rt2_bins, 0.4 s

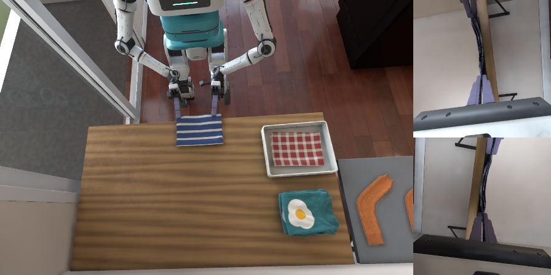R 478 -103 815, 99 11 3, -3 0 100, 4. L 479 84 815, 99 -13 3, 3 0 -100, 4. Base. Camera 947 100 1899, -30 -5 -95, 4 100 -7

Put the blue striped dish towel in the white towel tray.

0 134 128 155 128 143 128 246 134 128 155 129 143 128 246 128 128 128
